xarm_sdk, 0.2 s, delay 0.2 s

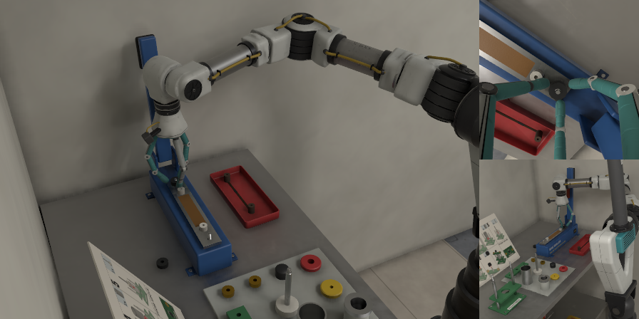R 610 -504 96, 0 0 -100, 8 -100 0, 32, tips 0 -23 198, 19 12 199, -18 13 199. Base. Camera 916 564 918, -34 -75 -57, -91 42 -1
arm.set_servo_cartesian([610.3, -503.8, 95.8, -179.9, 0.1, 4.4])
arm.set_gripper_position(156)
arm.move_thumb(0.0, -22.9, 198.3)
arm.move_index(18.6, 12.3, 198.5)
arm.move_middle(-18.2, 12.8, 198.7)
base.move(0.0, 0.0, 0.0)

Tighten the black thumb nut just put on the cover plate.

arm.set_servo_cartesian([610.3, -502.9, 105.4, -179.9, 0.1, 6.1])
arm.set_gripper_position(201)
arm.move_thumb(0.0, -28.6, 199.9)
arm.move_index(22.4, 13.4, 199.3)
arm.move_middle(-23.0, 13.2, 199.6)
